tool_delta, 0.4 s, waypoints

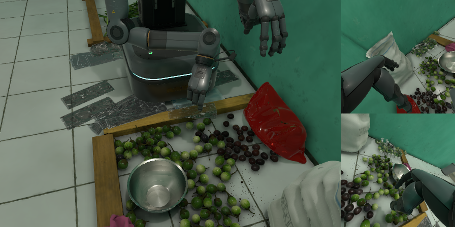R 115 661 727, 0 100 0, -38 0 -93, 22, tips 17 20 123, 26 73 125, 6 44 75, -13 40 67. L 245 384 684, 0 100 0, -28 0 96, 96, tips 17 13 122, 29 -106 123, 6 -107 125, -18 -107 121. Camera 883, 1 70 71, 100 -1 0

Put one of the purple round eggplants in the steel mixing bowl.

R530482546500500503500t500500500i500500500m500500500r500500500 L500500501500500500500
